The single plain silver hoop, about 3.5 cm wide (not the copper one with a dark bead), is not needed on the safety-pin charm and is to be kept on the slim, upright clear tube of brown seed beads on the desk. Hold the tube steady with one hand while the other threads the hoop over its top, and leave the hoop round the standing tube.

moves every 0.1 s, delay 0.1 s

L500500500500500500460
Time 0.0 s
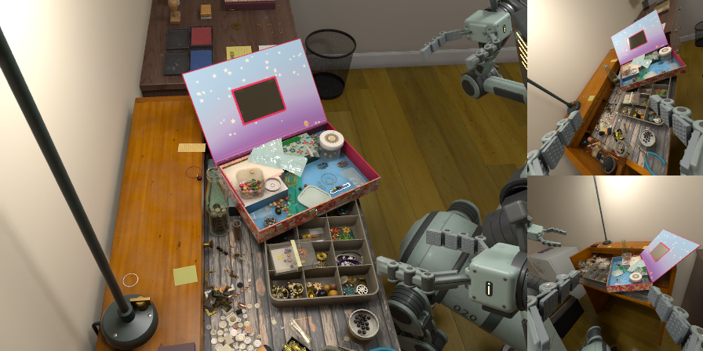C548 R596643467421526444454537581116e658705532 L549638343433547558574532559116e609689287

L496501501501498499460
L490503502502495497460
L480506504503491495500
L470509506505485492460
L462512508506481490460
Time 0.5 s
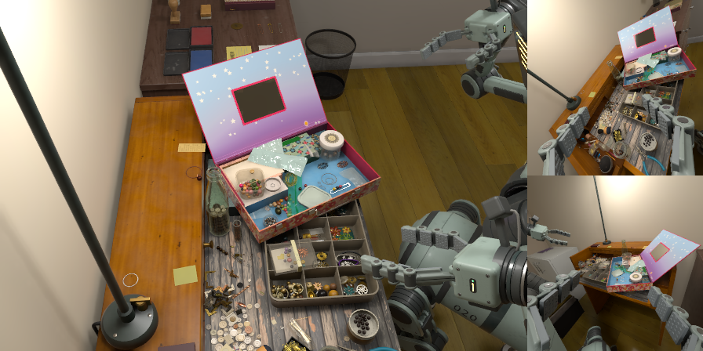C548 R596643467421526444454537581116e658705532 L542640344431550552569525568089e610687287

L457513509507479489460e493475495
L455514510508478488460e484470496
L455514510508478488460e478466498
L455513510508478489460e470467501
L455513509508478489460e462471505
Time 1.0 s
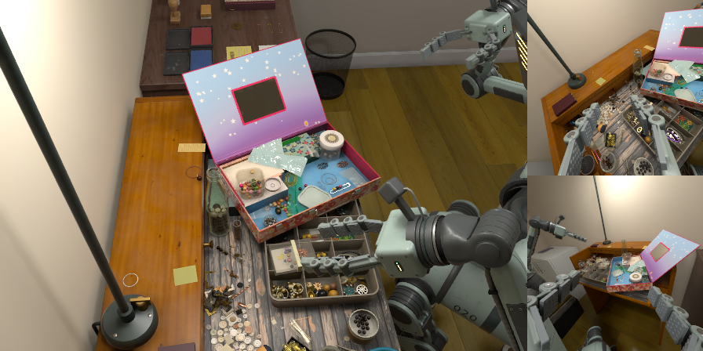C548 R596643467421526444454537581116e657705532 L519647349427561531540502592052e604672285

L455514509507477488460
L455514510507477488467
L455514510508478489500
L455513509508478489500
L455513510508477489500
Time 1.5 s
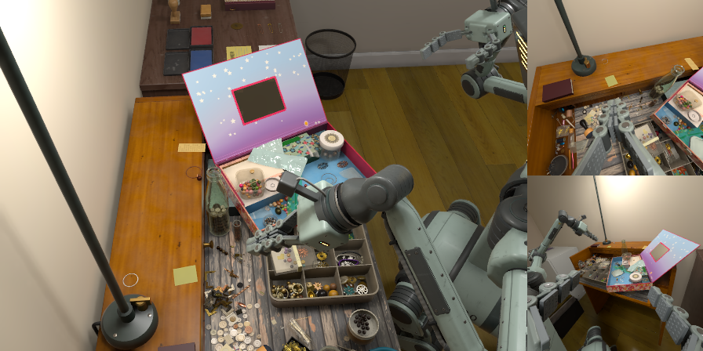C548 R596643467421526444454537581116e658705532 L495655355434575510498484599000e578659291

L455514510508477488500
L456515508507479489500
L456516505506482491500
L456516500504485493500e467509534
L457517495503487494500e475504529
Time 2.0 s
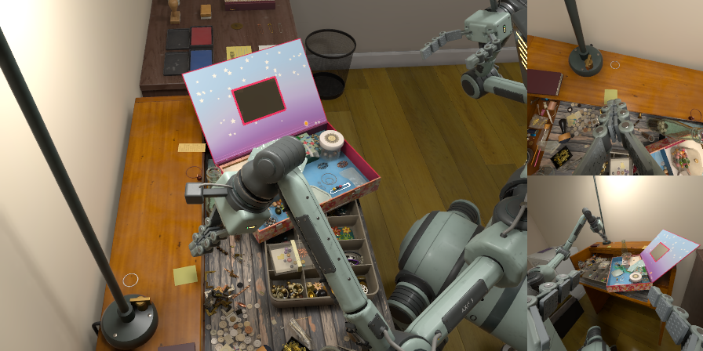C548 R596643467421526444454537581116e658705532 L470663359450587499458477588000e548666313

L459517493503489495500
L461516492503491496500
L469512493502493497500
L479508495501495499500
L489503498
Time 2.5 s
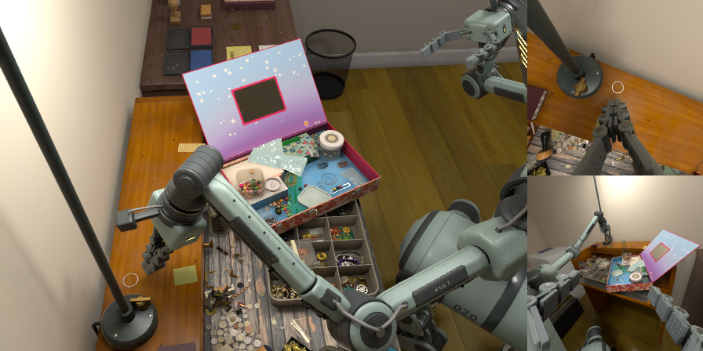C548 R596643467421526444454537581116e658705532 L451671356460591495441478578000e537667328

L495501499500499501500
hold
L500500500500500500500
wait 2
L499500500
L495502500
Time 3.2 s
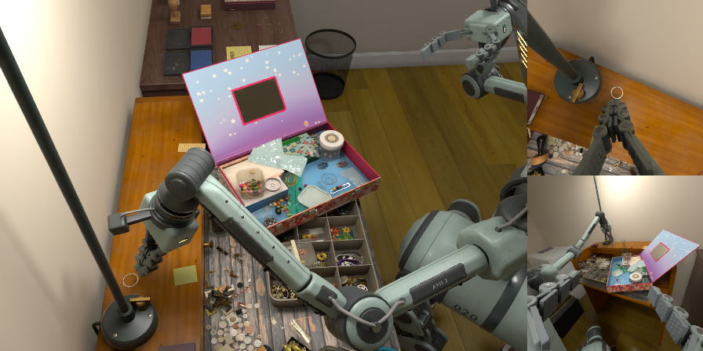C548 R596643467421526444454537581116e658705532 L449672355459591495440477577000e536667330

L489504500
L483507499500499500500
L480509498
L485511499500499500500
L492510500
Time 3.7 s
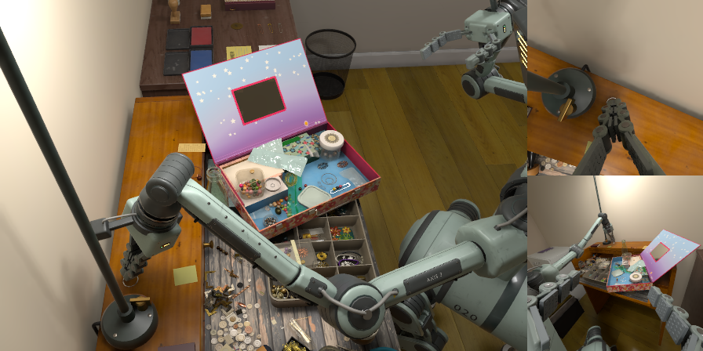C548 R596643467421526444454537581116e658705532 L441675355460591495439477576000e533666335

L497507500
L500504500
L500503499
hold
hold
L502503502500500500500
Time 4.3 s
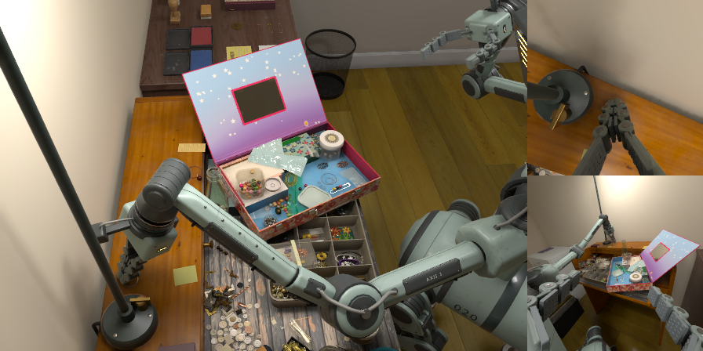C548 R596643467421526444454537581116e658705532 L440677355459591495439477576000e533667335

L504504505
L508504510502500500500
L511504514503501500500
L513504515503502500500
L514504517503502501500
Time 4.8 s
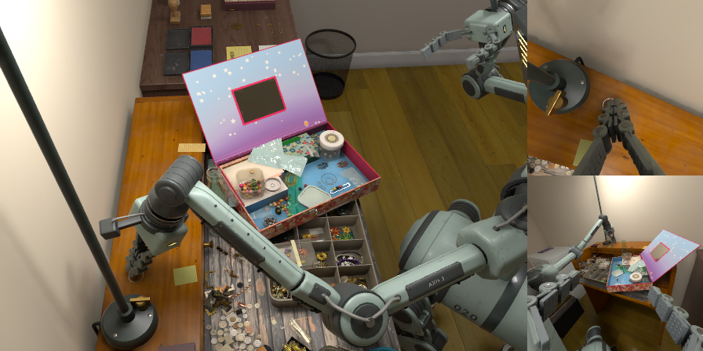C548 R596643467421526444454537581116e658705532 L444677359457590497440474575000e534669333

L514504518504501502500
L516504521504502502500
L517504522504502502500
L517504522504502502500
L517504522503502501500
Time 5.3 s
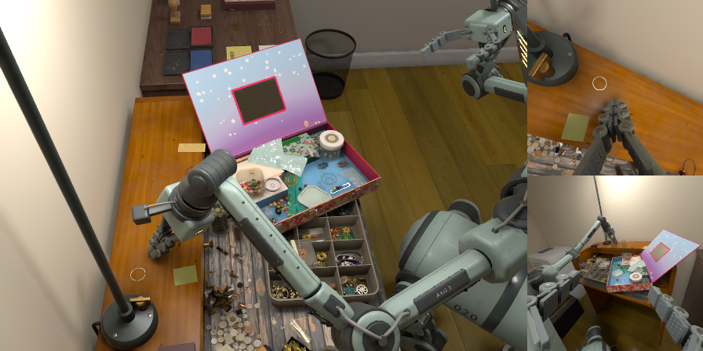C548 R596643467421526444454537581116e658705532 L452677369452588504444466575000e538671326

L517504522502502500500
L516504522
L515504520
L513504518
L512504516501500499500
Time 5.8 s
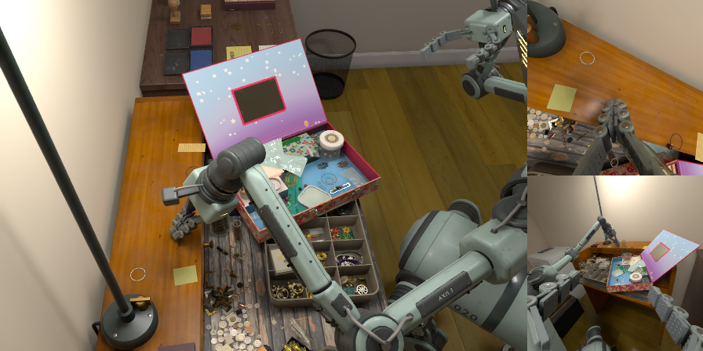C548 R596643467421526444454537581116e658705532 L461677379450587507445463575000e540672324

L509504513
L506503509
L503500505
L500497501500502500534
L499492499499505505500
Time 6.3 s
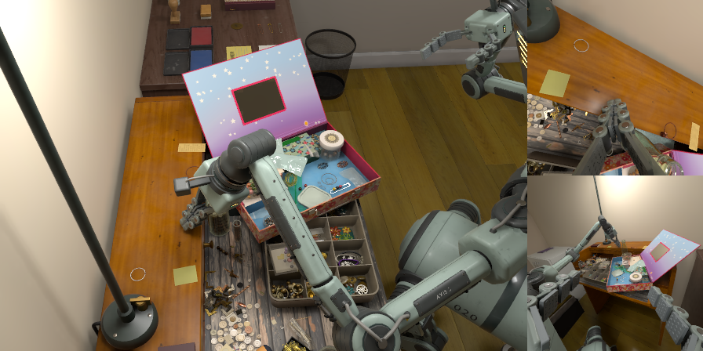C548 R596643467421526444454537581116e658705532 L464677383451587507446463575000e539673325

L500489498498509511500
L501491499497513516500
L502493500496516519500
L503495501495517521500
L503498501495516520500e541474462
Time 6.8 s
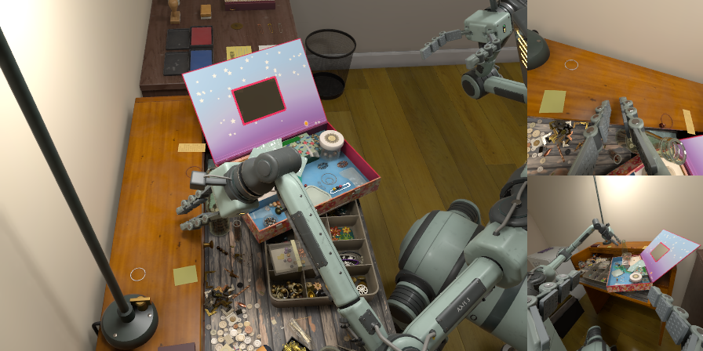C548 R596643467422526444454537581116e658705532 L464673383432571516474457586026e547670314

L503500500497513515500
L502500500498510510500
L501499500499505506500
L501501500500502502500e505500496
Le501503499
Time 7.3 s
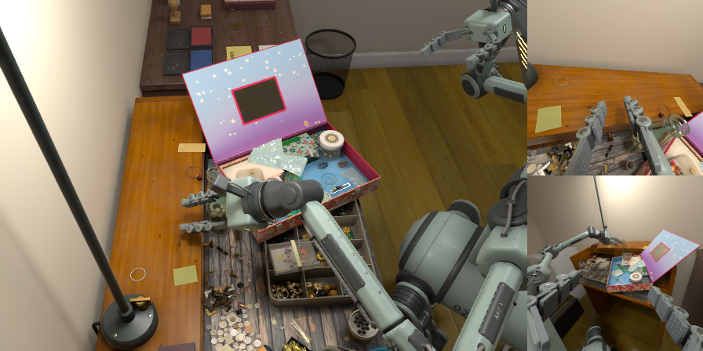C548 R596643467422526444454537581116e658705532 L466672383421556526500458591034e562659301

hold
hold
L499500500
hold
hold
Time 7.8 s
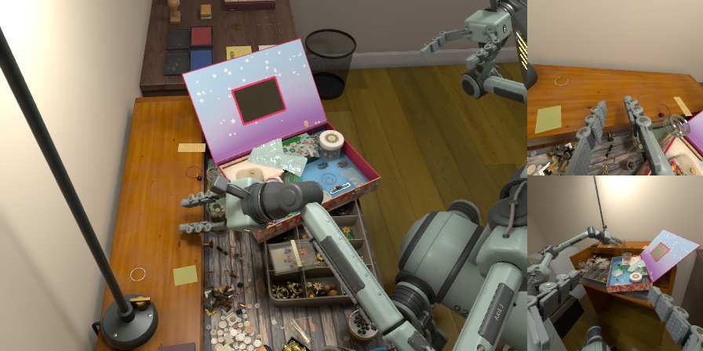C548 R596643467421526444454537581116e658705532 L465672383422556526500458591034e562659300

L496500494501495497466
L490500488503490494500
L483500481505484490500
L478500476507479487500
L476500474508476486500
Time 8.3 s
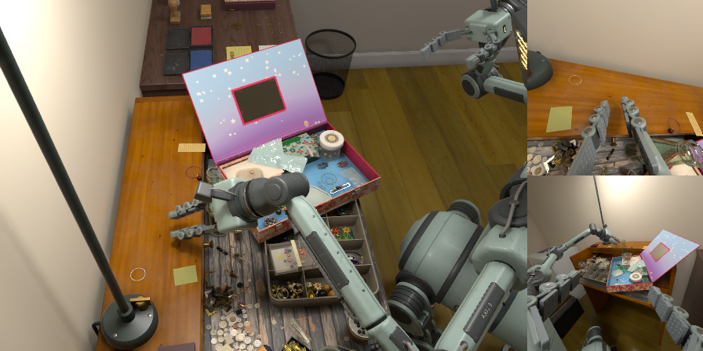C548 R596643467421526444454537581116e658705532 L460672377425564516479454586017e557663304

L476501473508476485500
L476501473507476485500
L477501473507477486500
L481503476505481489500
L485507480503487493500
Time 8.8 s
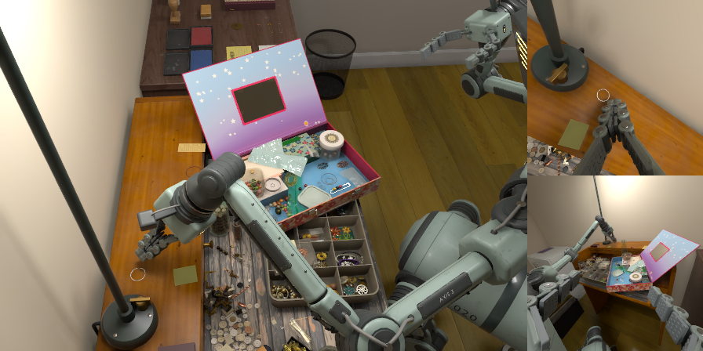C548 R596643467421526444454537581116e658705532 L447673362443582498434456560000e540672323

L491510486501493497500
L495510492
L498508496
L500506499
L500504500
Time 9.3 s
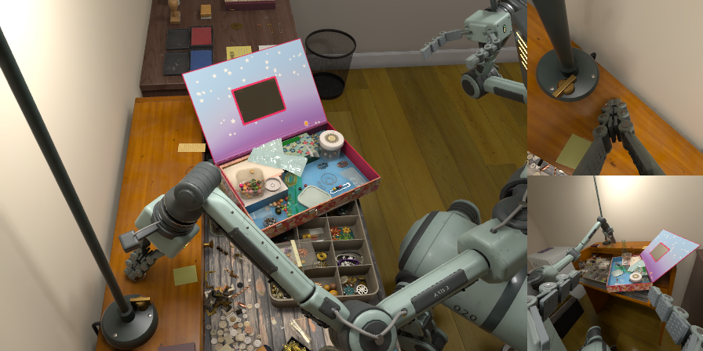C548 R596643467421526444454537581116e658705532 L443677357447585494427458553000e537672327

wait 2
L501504502
L502504504500501499500
L504504509500502499500
L505505512500503499500
L505505514500504499500
